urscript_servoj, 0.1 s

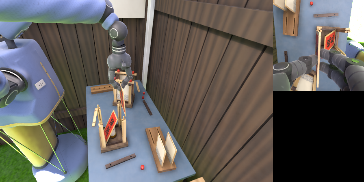R joints 149 30 -127 108 -74 45 -38, 676 -187 1223, 1 -1 -100, -96 -28 -1, 0, tips 0 -12 176, 15 9 178, -15 10 178. Torso joints 590. Base. Camera 735 -776 1626, 4 80 -60, 100 -1 5
servoj([2.6014, 0.5246, -2.2185, 1.8870, -1.2857, 0.7769, -0.6688])
rq_move(255)
set_thumb([0.000, -0.012, 0.176])
set_index([0.015, 0.009, 0.178])
set_middle([-0.015, 0.010, 0.178])
set_torso([0.590])
set_base([0.000, 0.000, 0.0000])

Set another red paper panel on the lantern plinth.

servoj([2.5946, 0.5282, -2.2166, 1.8940, -1.2808, 0.7681, -0.6610])
set_thumb([0.000, 0.000, 0.172])
set_index([0.015, 0.000, 0.174])
set_middle([-0.015, 0.002, 0.175])
